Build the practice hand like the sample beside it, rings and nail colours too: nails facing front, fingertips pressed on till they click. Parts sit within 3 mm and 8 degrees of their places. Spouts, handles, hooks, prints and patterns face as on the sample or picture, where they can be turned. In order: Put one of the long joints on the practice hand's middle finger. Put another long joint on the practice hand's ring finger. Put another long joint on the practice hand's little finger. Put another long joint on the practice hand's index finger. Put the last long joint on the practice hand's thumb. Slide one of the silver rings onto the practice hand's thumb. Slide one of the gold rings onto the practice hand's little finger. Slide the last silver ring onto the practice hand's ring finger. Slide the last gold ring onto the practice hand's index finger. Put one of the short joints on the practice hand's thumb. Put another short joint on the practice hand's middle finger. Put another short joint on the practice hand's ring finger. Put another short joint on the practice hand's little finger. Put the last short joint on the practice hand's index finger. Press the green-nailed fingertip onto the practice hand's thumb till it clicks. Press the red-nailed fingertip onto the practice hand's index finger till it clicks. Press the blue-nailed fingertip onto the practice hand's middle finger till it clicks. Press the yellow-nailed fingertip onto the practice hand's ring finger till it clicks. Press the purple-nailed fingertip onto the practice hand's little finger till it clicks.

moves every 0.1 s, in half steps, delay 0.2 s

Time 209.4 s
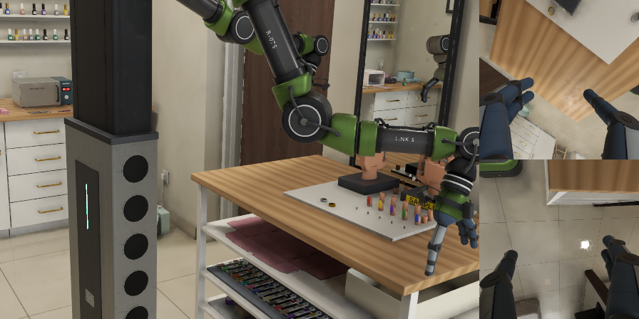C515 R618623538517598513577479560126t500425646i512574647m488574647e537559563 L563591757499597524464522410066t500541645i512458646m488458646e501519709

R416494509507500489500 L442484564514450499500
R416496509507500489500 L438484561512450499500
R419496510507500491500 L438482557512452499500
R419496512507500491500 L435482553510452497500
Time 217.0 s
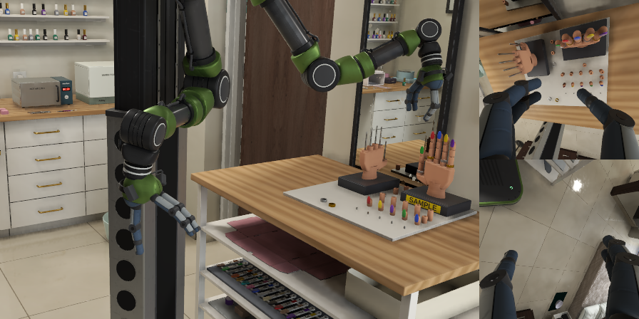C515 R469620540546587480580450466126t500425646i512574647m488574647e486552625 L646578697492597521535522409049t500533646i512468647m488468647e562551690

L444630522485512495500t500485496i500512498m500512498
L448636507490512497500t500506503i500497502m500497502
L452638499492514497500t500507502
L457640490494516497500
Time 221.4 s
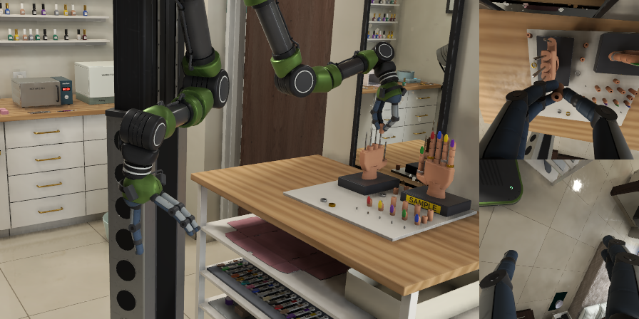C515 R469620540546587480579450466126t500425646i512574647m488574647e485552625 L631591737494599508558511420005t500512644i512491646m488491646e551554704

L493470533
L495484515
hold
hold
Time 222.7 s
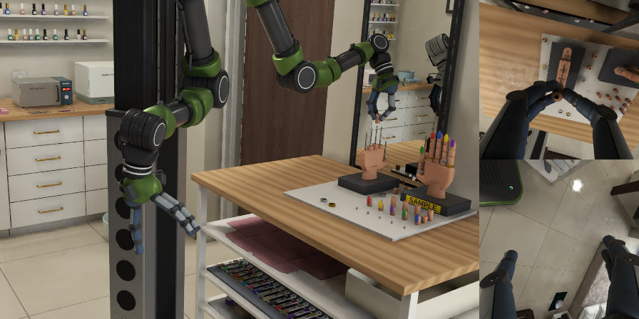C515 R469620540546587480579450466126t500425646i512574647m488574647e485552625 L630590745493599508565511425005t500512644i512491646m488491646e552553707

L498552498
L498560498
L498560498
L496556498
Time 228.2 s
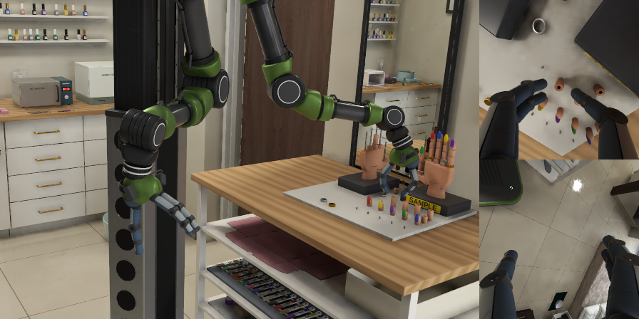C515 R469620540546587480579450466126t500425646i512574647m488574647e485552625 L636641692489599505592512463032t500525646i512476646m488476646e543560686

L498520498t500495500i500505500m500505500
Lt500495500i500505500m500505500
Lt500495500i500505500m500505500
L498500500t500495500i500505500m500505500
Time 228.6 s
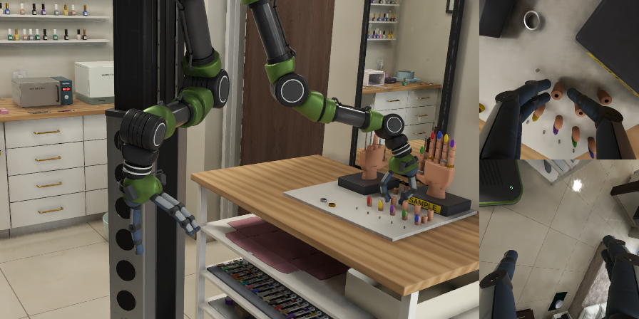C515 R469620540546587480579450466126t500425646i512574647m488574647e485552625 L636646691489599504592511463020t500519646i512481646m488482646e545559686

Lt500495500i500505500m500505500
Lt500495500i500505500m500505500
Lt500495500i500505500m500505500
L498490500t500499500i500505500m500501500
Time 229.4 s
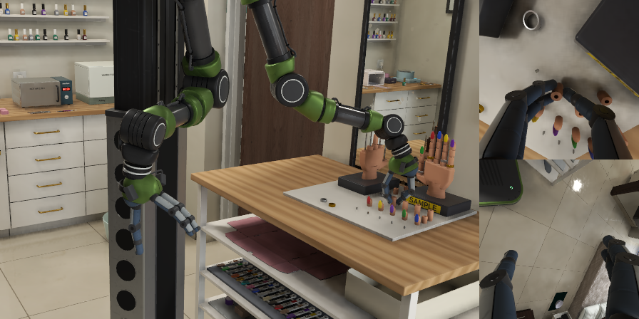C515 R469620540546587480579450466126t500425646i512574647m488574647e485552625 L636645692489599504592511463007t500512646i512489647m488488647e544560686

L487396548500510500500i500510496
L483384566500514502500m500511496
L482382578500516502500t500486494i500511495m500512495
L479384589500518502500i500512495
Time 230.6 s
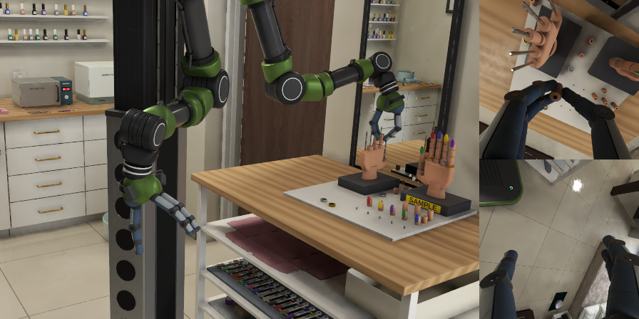C515 R469620540546587480579450466126t500425646i512574647m488574647e485552625 L629598726491599507580511441005t500510645i512489646m488489646e544558698

L483448564500514500500
L488468537
hold
hold
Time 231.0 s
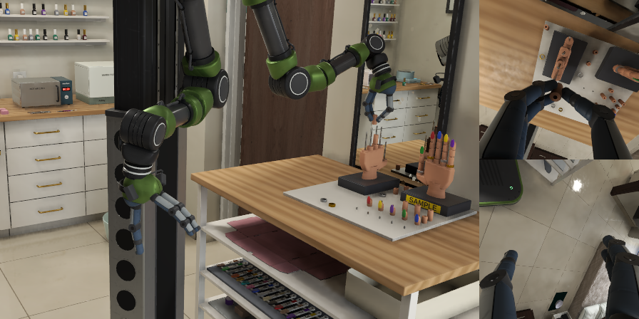C515 R469620540546587480579450466126t500425646i512574647m488574647e485552625 L626587740492599507574511434005t500510645i512489646m488489646e547556704

hold
hold
L498508498
L498518496
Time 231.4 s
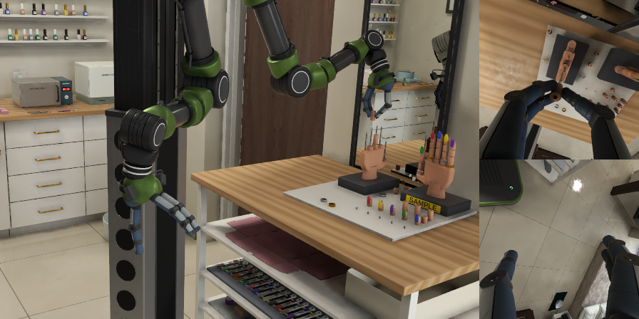C515 R469620540546587480579450466126t500425646i512574647m488574647e485552625 L625586741492599508573511433005t500510645i512489646m488489646e548556704

L496528496
L495532494
L496532496
L498530498
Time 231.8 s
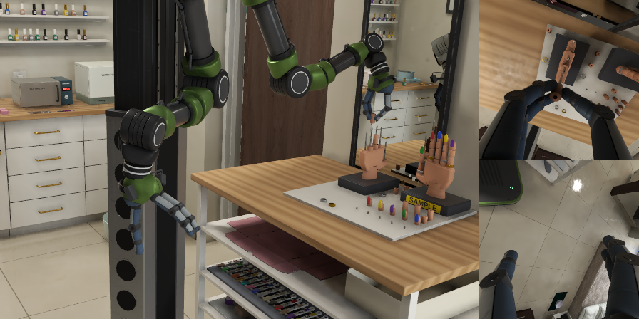C515 R469620540546587480579450466126t500425646i512574647m488574647e485552625 L625590741492599508573511433005t500510645i512489646m488489646e547556704

L498534498
L498540498
L498552498
L496558498
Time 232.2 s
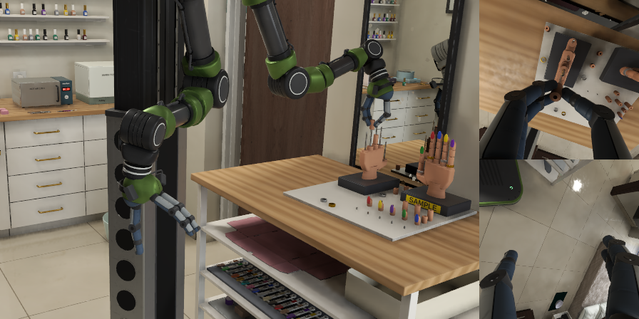C515 R469620540546587480579450466126t500425646i512574647m488574647e485552625 L625595740492599508573511433005t500510645i512489646m488489646e546557703

L496560498
L496554498
L498542498
L498530498
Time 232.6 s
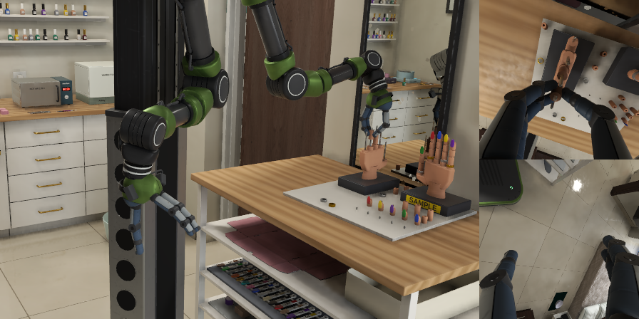C515 R469620540546587480579450466126t500425646i512574647m488574647e485552625 L625606740492599507573511433005t500510645i512489646m488489646e544557702

L498516500
L496508500500502500500
hold
hold
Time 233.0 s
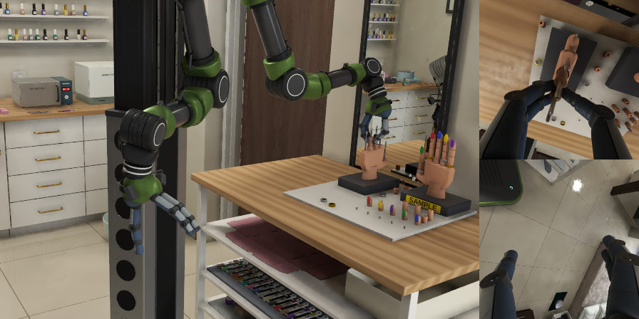C515 R469620540546587480579450466126t500425646i512574647m488574647e485552625 L625609740492599508573511433004t500510645i512489646m488489646e544557702

L498500498
hold
Lt500490496i500509496m500509496
Lt500497499i500503499m500503499
Lt500501500i500499500m500499500
Lt500502500i500498500m500498500
Lt500503500i500497500m500497500
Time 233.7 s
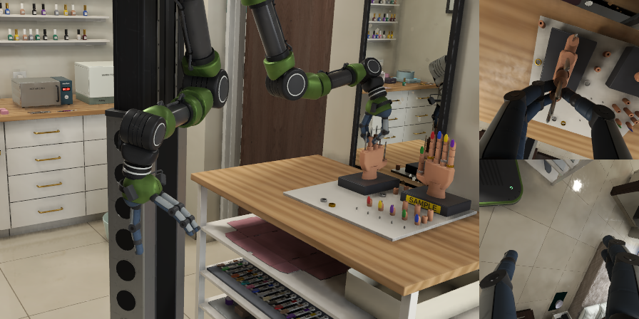C515 R469620540546587480579450466126t500425646i512574647m488574647e485552625 L625609740492599508573511432007t500512645i512488646m488487646e544557702

Lt500504500i500496500m500496500
Lt500513500i500487500m500487500
Lt500515500i500486500m500486500
hold
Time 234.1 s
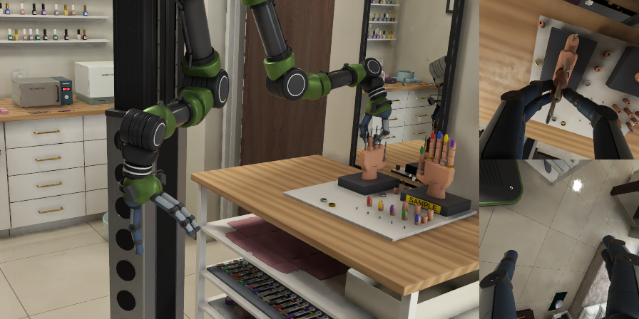C515 R469620540546587480580450466126t500425646i512574647m488574647e485552625 L625609740492599508573511432018t500517645i512482646m488482646e544557702

hold
hold
hold
hold
hold
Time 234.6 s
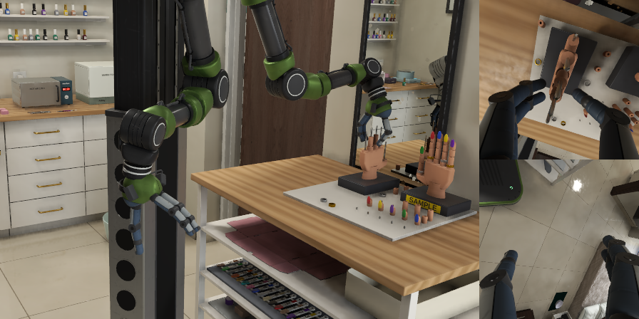C515 R469620540546587480580450466126t500425646i512574647m488574647e485552625 L625609740492599507573511432041t500529645i512472646m488471646e544557702

L496492498
L496478498
L498460498
L499432494502498502500
L502412484502496502500
L506414463502494502500
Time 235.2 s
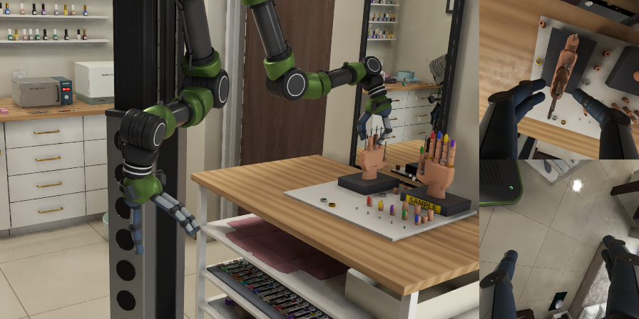C515 R469620540546587480579450466126t500425646i512574647m488574647e485552625 L625606740492599508573511432041t500529645i512471646m488471646e545557702

L512438440502490502500
L519480416500486502500
L526520397500484500500
L528550386498482500500
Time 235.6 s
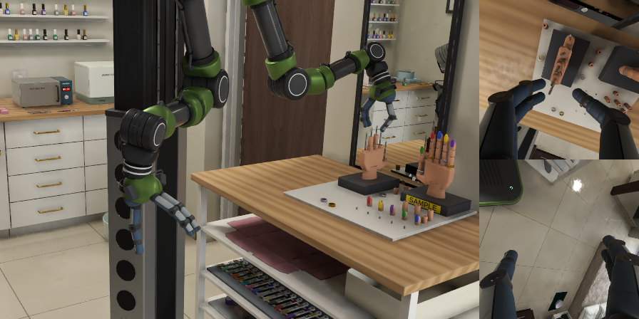C515 R469620540546587480579450466126t500425646i512574647m488574647e485552625 L627594735490599509575513435041t500529645i512471646m488471646e546557700

L528570384498482498500
L528580386498484498500
L527586391500484496500
L527590393500484496500
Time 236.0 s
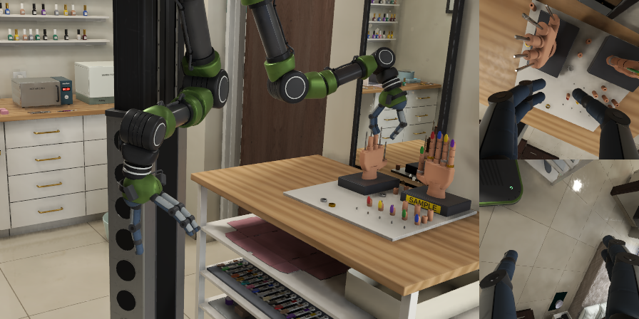C515 R469620540546587480580450466126t500425646i512574647m488574647e485552625 L632601718489599507581513443041t500529645i512471646m488471646e544559693

L525594395500484496500
L526594397500484496500
L526596399498484498500
L524596405498484498500
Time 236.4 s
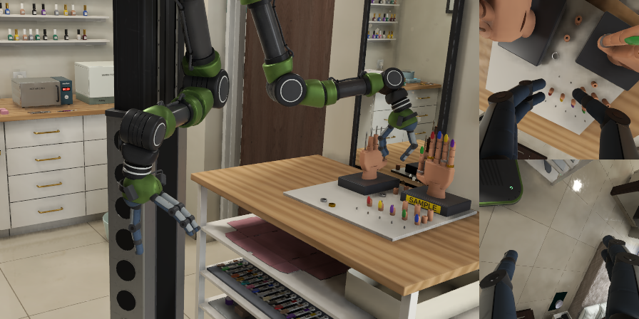C515 R469620540546587480579450466126t500425646i512574647m488574647e485552625 L637616701490599506586512450041t500529645i512471646m488471646e543560688

L523594413500484498500
L517580434500484498500
L509560453500486498500
L503536474
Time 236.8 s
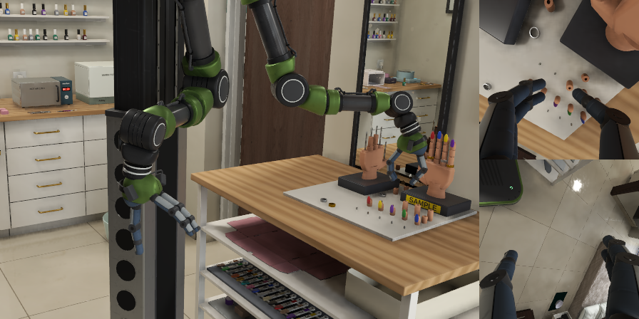C515 R469620540546587480579450466126t500425646i512574647m488574647e485552625 L642633685489599505590512458041t500529645i512471646m488471646e547559684

L501516488500494500500
hold
hold
hold
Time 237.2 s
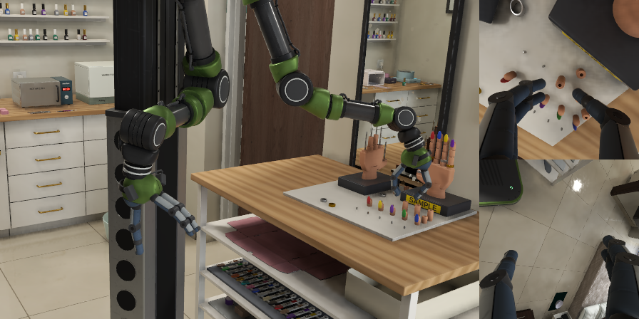C515 R469620540546587480579450466126t500425646i512574647m488574647e485552625 L642637682489599504592511462041t500529645i512471646m488471646e549558683

hold
L498516500t500496500i500505500m500504500
L498532502500500498500
L498542502t500496500m500504500
L500540502t500496500i500504500m500504500
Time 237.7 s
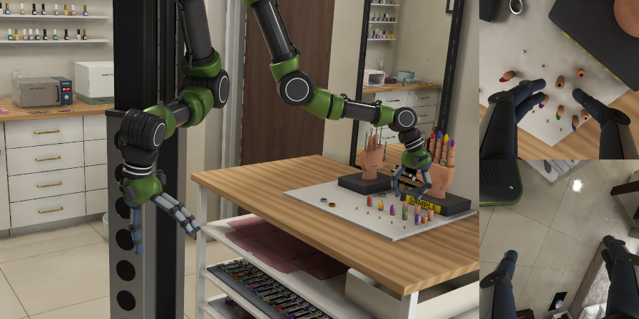C515 R469620540546587480579450466126t500425646i512574647m488574647e485552625 L643639682489599504592512463037t500527645i512474646m488473646e549558683

L500530500t500496500i500504500m500504500
L500520500t500496500i500504500m500504500
L498510498t500496500i500504500m500504500
Lt500496500i500504500m500504500
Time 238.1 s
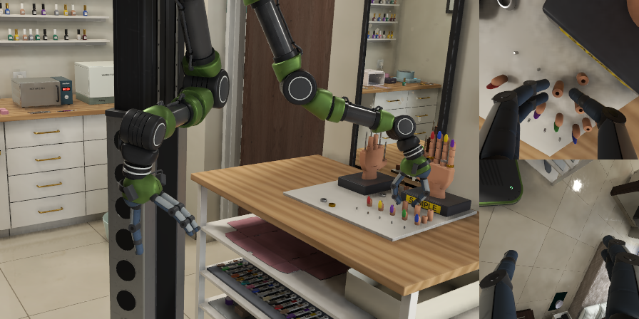C515 R469620540546587480579450466126t500425646i512574647m488574647e485552625 L643645682490599504592511463027t500522645i512479646m488478646e552557683

Lt500496500i500504500m500504500
Lt500496500i500504500m500504500
Lt500496500i500504500m500504500
Lt500496500i500504500m500504500
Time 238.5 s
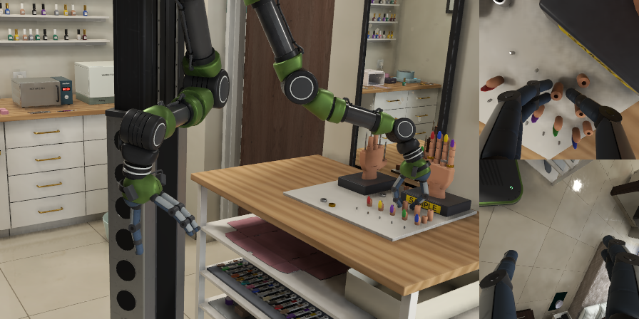C515 R469620540546587480579450466126t500425646i512574647m488574647e485552625 L643646682490599504592511463018t500518645i512483646m488482646e552557683

L498490500t500496500i500504500m500504500
L498482500t500496500i500504500m500504500
L494470505t500496500i500505500m500504500
L491462509t500499500i500501500m500501500
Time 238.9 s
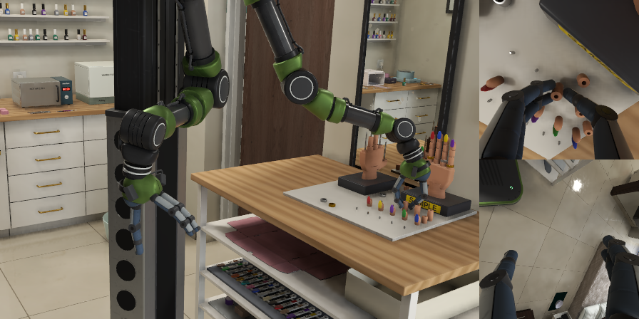C515 R469620540546587480579450466126t500425646i512574647m488574647e485552625 L643645682490599504592511463009t500513645i512487647m488487646e551557683

L484444522t500494497i500504498m500504498
L477424535500502500500t500488494i500509496m500508496
L469406553500506500500t500485492i500512494m500511495
L465392566500508500500
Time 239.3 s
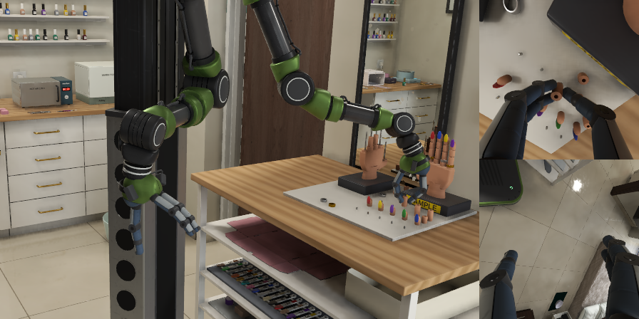C515 R469620540546587480579450466126t500425646i512574647m488574647e485552625 L642639684490599504592511463007t500512645i512488647m488488646e547559684

L460388577500510500500t500487494i500512495m500511495
L458388583500510500500
L457392591500512500500
L458396595500512500500
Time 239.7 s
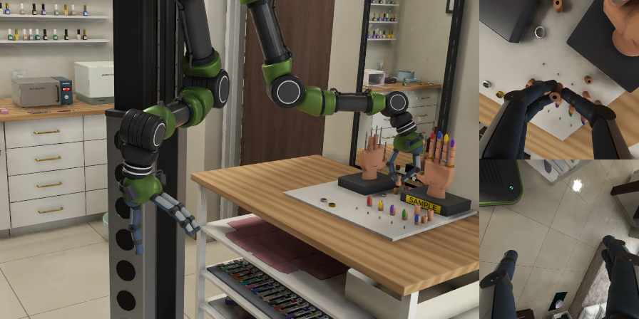C515 R469620540546587480579450466126t500425646i512574647m488574647e485552625 L636621696491600504590510458004t500510644i512489646m488488646e540561686

L458400599500512500500
L458404603500512500500
L457410607500514500500
L457416611500514500500
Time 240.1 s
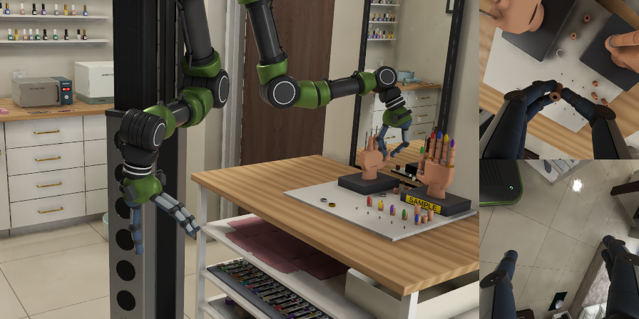C515 R469620540546587480579450466126t500425646i512574647m488574647e485552625 L629605711492600504587509452004t500510644i512489646m488488646e537561690

L457424613500516502500
L461434609502516502500
L469450592502516502500
L477466567502514502500
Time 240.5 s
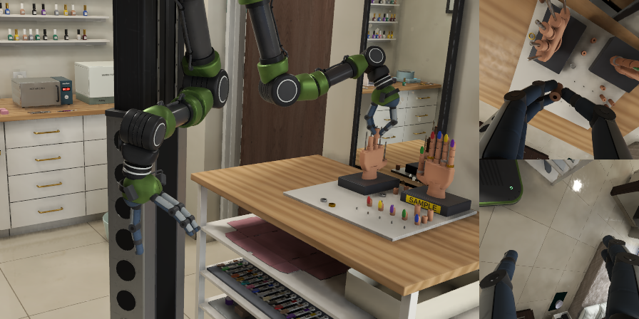C515 R469620540546587480579450466126t500425646i512574647m488574647e485552625 L624594726492600505584509446004t500510644i512489646m488488646e539560696

L486480538
L490490517
L494496505502502502500
hold
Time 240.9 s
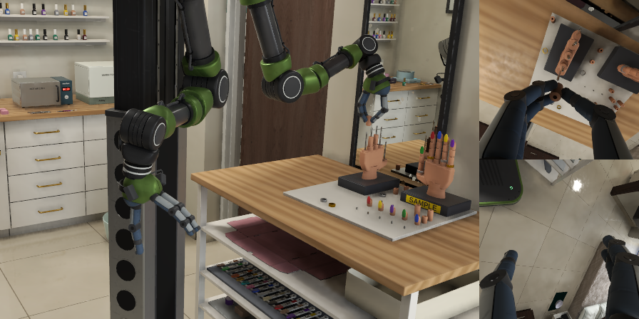C515 R469620540546587480579450466126t500425646i512574647m488574647e485552625 L620589737492599506580510441004t500510644i512489646m488488646e541559700

hold
hold
L498506500
L498516500500500502500
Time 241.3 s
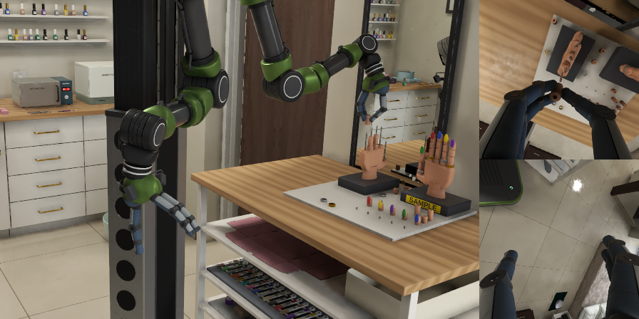C515 R469620540546587480579450466126t500425646i512574647m488574647e485552625 L620589737491599507579511440004t500510644i512489646m488488646e542559700

L498526498
L498532498
L498532498
L498530498t500488495m500512496
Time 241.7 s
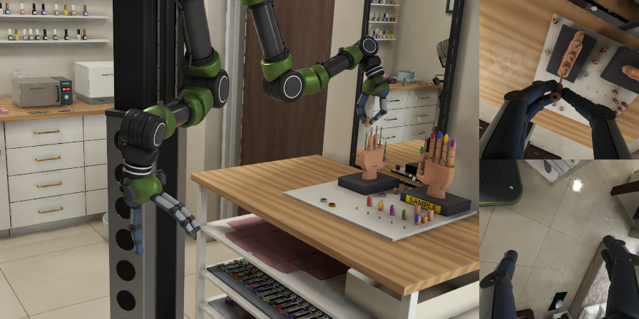C515 R469620540546587480579450466126t500425646i512574647m488574647e485552625 L620592737490599507579512440004t500510644i512489646m488488646e541559700

L498534498
L498540498
L498552498
L498558498
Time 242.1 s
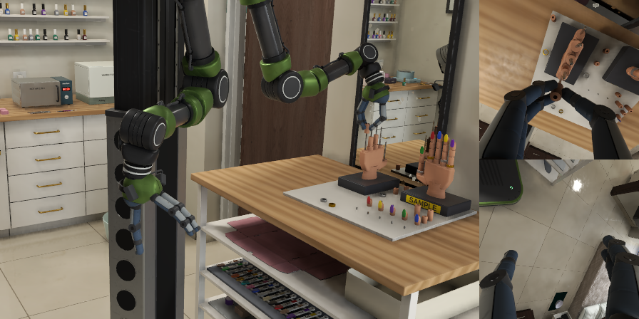C515 R469620540546587480579450466126t500425646i512574647m488574647e485552625 L620598737490599507579512440005t500511644i512489646m488489646e540559699

L498560498
L496556498
L496544498
L496530498
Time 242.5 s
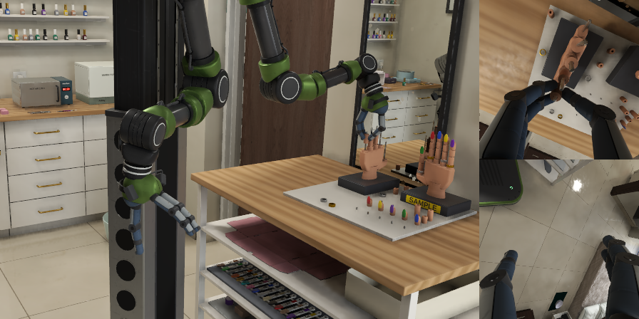C515 R469620540546587480579450466126t500425646i512574647m488574647e485552625 L620609737490599507579512440005t500511644i512489646m488489646e539560698

hold
L498506500
hold
hold
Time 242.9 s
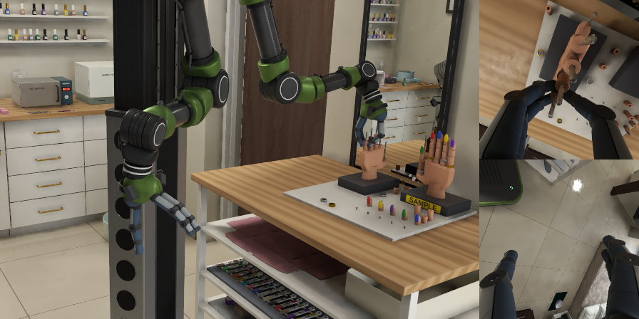C515 R469620540546587480579450466126t500425646i512574647m488574647e485552625 L620611737490599507579512440004t500511644i512489646m488489646e539560698

hold
Lt500494498i500506498m500506498
Lt500501500i500501500m500501500
Lt500501500i500499500m500499500
Lt500502500i500497500m500497500
Lt500503500i500496500m500496500
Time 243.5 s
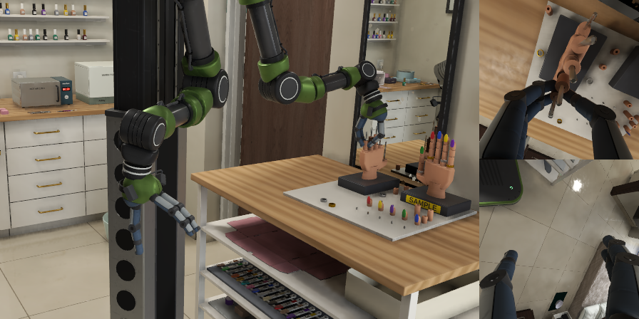C515 R469620540546587480579450466126t500425646i512574647m488574647e485552625 L620611737490599507579512440007t500512645i512489646m488488646e539560698

Lt500508500i500491500m500491500
Lt500516500i500485500m500485500
Lt500513501
Lm500492500
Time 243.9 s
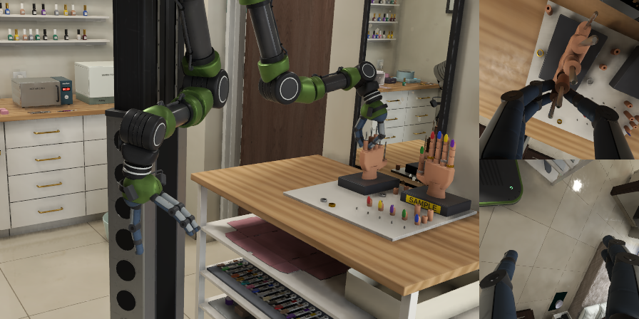C515 R469620540546587480580450466126t500425646i512574647m488574647e485552625 L621612737490599507579512440019t500518645i512482646m488482646e539560698

Lt500503500
hold
Lt500501500
hold
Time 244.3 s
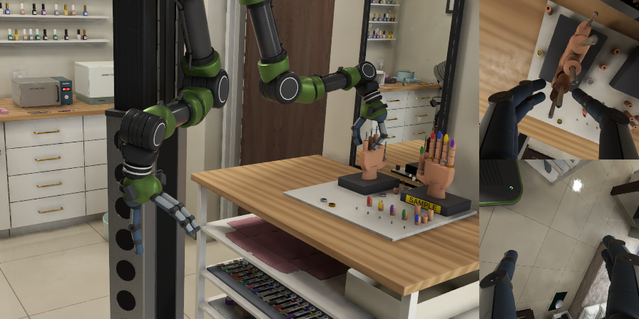C515 R469620540546587480579450466126t500425646i512574647m488574647e485552625 L620612737490599507579512440041t500529645i512471646m488472646e539560698

L498494498
L498484498
L498468498
L497442492502498502500
L498414484
L504408461502494504500
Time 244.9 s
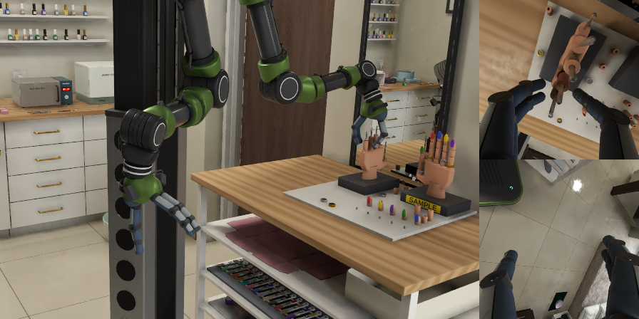C515 R469620540546587480579450466126t500425646i512574647m488574647e485552625 L621609737490599507579512440041t500529645i512471646m488471646e539560698

L513424434502492504500
L523462407502488504500
L533502388502488504500
L540538377502488504500
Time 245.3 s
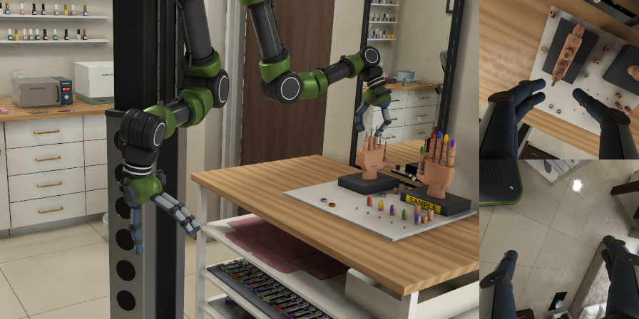C515 R469620540546587480579450466126t500425646i512574647m488574647e485552625 L622597731488599508581514443041t500529645i512471646m488471646e540560696

L546560377502488502500
L548574380500490500500
L548580384500490500500
L549586388500490498500
